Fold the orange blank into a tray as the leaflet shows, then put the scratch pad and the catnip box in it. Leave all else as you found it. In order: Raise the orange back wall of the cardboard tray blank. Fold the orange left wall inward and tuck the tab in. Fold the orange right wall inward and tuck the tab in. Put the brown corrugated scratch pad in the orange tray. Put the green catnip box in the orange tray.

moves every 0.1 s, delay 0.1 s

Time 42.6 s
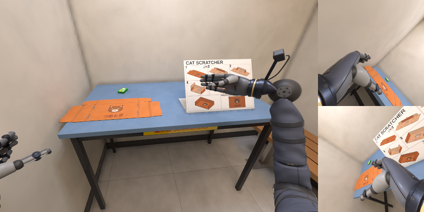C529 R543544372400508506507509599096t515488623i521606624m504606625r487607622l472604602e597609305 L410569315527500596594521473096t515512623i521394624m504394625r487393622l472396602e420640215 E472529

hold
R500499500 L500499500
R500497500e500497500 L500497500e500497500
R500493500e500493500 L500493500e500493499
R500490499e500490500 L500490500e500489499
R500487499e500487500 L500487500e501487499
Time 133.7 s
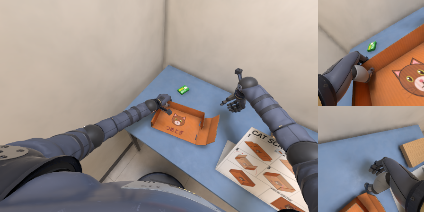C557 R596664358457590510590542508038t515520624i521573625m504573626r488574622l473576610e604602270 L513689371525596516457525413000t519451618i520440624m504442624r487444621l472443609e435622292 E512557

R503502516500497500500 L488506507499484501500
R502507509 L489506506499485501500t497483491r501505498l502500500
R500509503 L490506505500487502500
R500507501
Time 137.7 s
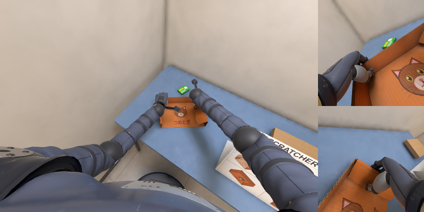C557 R564688364488599513599510510037t515520624i521573625m504573625r487571622l473573610e571608285 L510689378516594530493532406000t517452619i519441624m505443624r488445621l472442609e453629279 E512557

R504509500501500488500t500505499
R504507500501500489500t500505500m500498500r500499500l500498500
R504504501501500493500i500498500l500498500
Rt500504500m500499500r500499500
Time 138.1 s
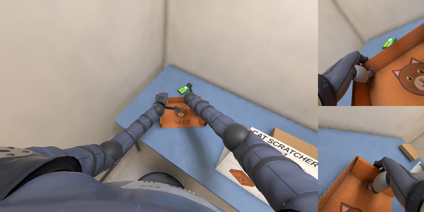C557 R566691364503599514599495510032t516524624i521570624m504571625r488569622l473570610e563608286 L510689378516594530493532405000t517452619i520441624m505443623r488445621l472443609e453629278 E512557

Rt500504499i500498500m500498500r500499500l500498500
R502502500500501499500t500505499i500498500m500498500
Rr500499500 Lr501502499l501500500
R503502501499500499500m500499500
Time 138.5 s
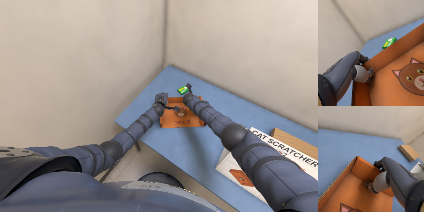C557 R566691364505599515599494509029t516524624i520568625m504569625r488568622l473568610e561608287 L510689378516594530493532405000t517452619i520441624m505443623r488445621l472443609e453629279 E512557

R504502501499500501500r500499500
R505501500499500504500
R505501500499500506500r500499500
R505501500499500507500
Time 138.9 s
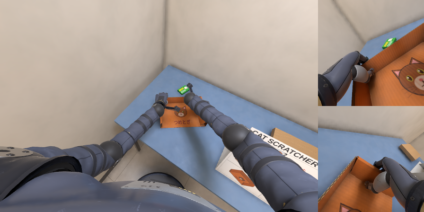C557 R566691364501599514599498510029t516524624i520567625m504568625r488567622l473568610e563608287 L510689378516594530493532405000t517452619i520441624m505443623r488444621l473442609e454629278 E512557

R505501500499501507500t500507499i500498500m500499500r500499500l500498499
R505500500499501507500t500508499m500498500r500499500
R505500501499500507500t500510499i500497500r500499500
R505500501499500506500t500511498i500497500m500497500r500498500l500499500
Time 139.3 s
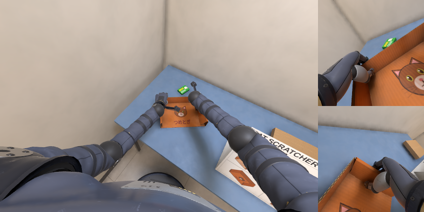C557 R567691364491599513599508509027t516524624i520565625m504567625r488566622l473566609e568608285 L510689377516594530493532405000t517452619i520441624m505443623r488444621l473442609e453629278 E512557

R505500500499500506500t500513497i500496499l500498500e513499498
R505500500499500507500t500514497i500495499m500496500l500497500e514499498
R505500500499500507500t500515496i500494498m500497499r500498499e512499497
R505500500500500506500t500516496m500497499
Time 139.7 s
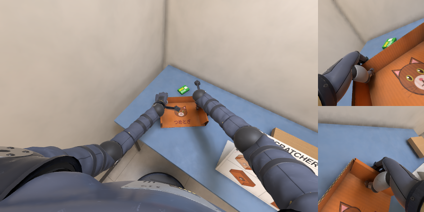C557 R567690364482598512598517509023t517526624i521564625m504565625r488565622l472564609e572608284 L510688378516594530493532405000t517452619i520441624m505443623r488444621l473442609e453629278 E512557

R504500500500500504500t500518495i500493498m500497499l500499500
Rt500520494m500497499
Rt500521494i500493498
Rt500522493i500492498m500496499l500499500
R504500500500500499500t501523493i500491498r500499500
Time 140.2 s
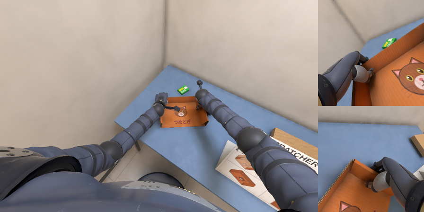C557 R567690364476596512597522510022t517527624i521563624m504564625r488563621l472562609e574608284 L510689378516594530493532405000t517452619i520441624m505443623r488444621l473442609e453629278 E512557

R503500500500500492500t501524493m500495499
R501500500500501487500t501525492i499490497
Rt501526491m500495498r500498500
R503500500500500499500t501526491i499488496m500494497
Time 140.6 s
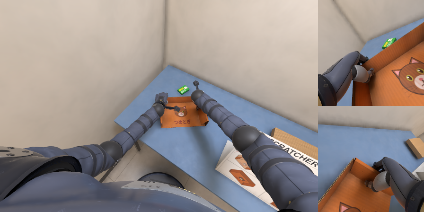C557 R567690364487598513599512509021t517528624i521563625m504564625r488563621l472562609e571608285 L510689378516594530493532405000t517452619i520441624m505443623r488444621l473442609e453629278 E512557

R505500500500500503500 L496504500
R505500500500500504500t501527490i500486495m501493497r500496499
R504500500499501504500t501529489
R504500500499501504500
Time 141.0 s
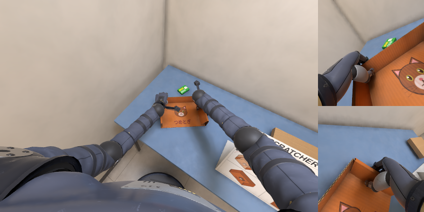C557 R567690364484598513598515510021t517528624i521563625m504563625r487563621l472562609e572608284 L510689377516594530493532405000t517452619i520441624m505443623r488444621l473442609e453629278 E512557

R504500500499500504500t502531488i499486495m500493497
R504500500500500504500t502532487i499485495r501496499
R503500500500500503500t502533486m500493497
Rt502534485i499485494 Lt495484492m500512493
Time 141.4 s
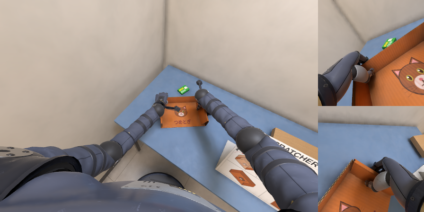C557 R567690364477597512597522510020t517528624i521562625m504563624r488562621l472562609e574608284 L510689377516594530493532405000t517452619i520441624m505443623r488444621l473442609e453629278 E512557

hold
Rt503535485i499482493m500490497r500496499l500498500
R502500500500501499500
R500500500500501493500i499481493m500490496r500495499l500498500
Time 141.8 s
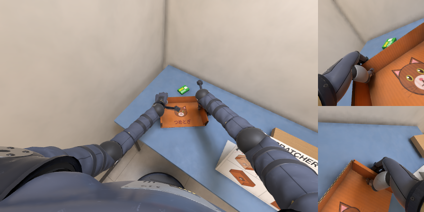C557 R567690364477597512597522510010t516536622i520560624m504561624r488560621l472561609e574608283 L510689377516594530493532405000t517452619i520441624m505443623r488444621l473442609e453629278 E512557

R498499500501500487500t503527487i499480492m501489496r500497499l500497500
Rt503529485i500480491r500497499
R500499500500500500500t504530484i502479491m501489496r500497499
R501500501500500504500t505532483i504479491m501489495l500498500
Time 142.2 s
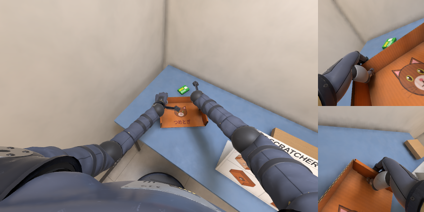C557 R568690364489599513599510510004t515539622i517557624m504558624r488558620l472558609e570608285 L510689377517594530493532405000t517452619i520441624m505443623r488444621l473442609e453629278 E512557

R501500501500500505500
R501500500499500505500t503527488i499482493m500491496
R501500500499500505500t503526488i503483493
R501500501499501505500t504530485i503481492m500490496
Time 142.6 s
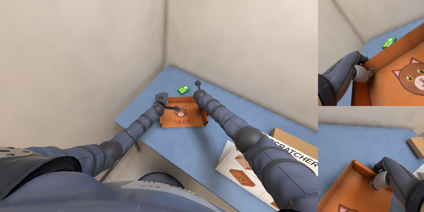C557 R568690364482598512598517510004t516538623i518557624m505557624r487557620l472556609e572608284 L510689377516594530493532405000t517452619i520441624m505443623r488444621l473442609e453629278 E512557

R500500501500501505500t505534481i501479490m500489495
R500500501500500503500t504532483i500481491m500490495
hold
Rt504534482i501479490
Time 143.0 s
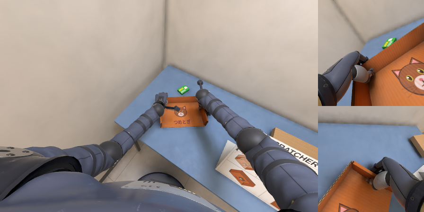C557 R568690364477597512597522509004t516538623i519557624m504557624r487557620l472556609e574608283 L509689377516594530493532405000t517452619i520441624m505443623r488444621l473442609e453629278 E512557

Rt505534481
hold
hold
R499500500
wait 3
R499500499506501496500t504528487i503484493m501493497 Lt498492497i500513495m500507497r500501500
R497499498512501492500t503521492i503488495m500495498r500499500 L497503500t499500500i500501500m500501500r500501500
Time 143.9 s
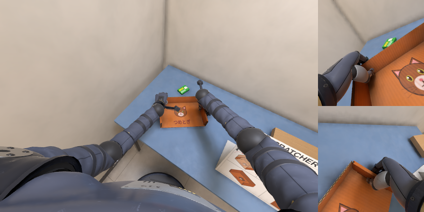C557 R568690364477597512597522509004t515538623i517556624m504557624r487557620l472556609e574608283 L509689377516594530493532405000t517452619i520441624m505443623r488444621l473442609e453629278 E512557

R497499497515501491500t502516494i502490496r500500501 L497502500t500502500i500499500m500498500r500498500l500498500
R497499498517502492500t500513495i499492497m500495498r500501501e509509486 L498500500t499503500i500498499m500497499r500497500l500497500
R498499498518502493500t500511496i499493497m500496498 L498494501497497500500t499504500i500497499m500497499r500496500l500496500
R498499497518501494500t500509497i499492497r500499500 L499486502493494500500t499510502i500494500m500494500r500491500l500492500
